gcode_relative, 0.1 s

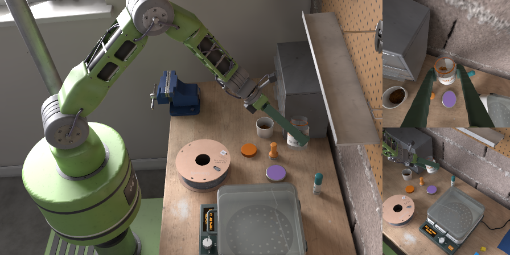R 776 149 139, 65 -15 -74, 25 -88 40, 71. Camera 577 -888 1290, -11 69 -72, 99 3 -12

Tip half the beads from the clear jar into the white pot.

G91 G1 X10.5 Y0.4 Z-4.5 A3.3 B-1.3 C-1.8 S68.2
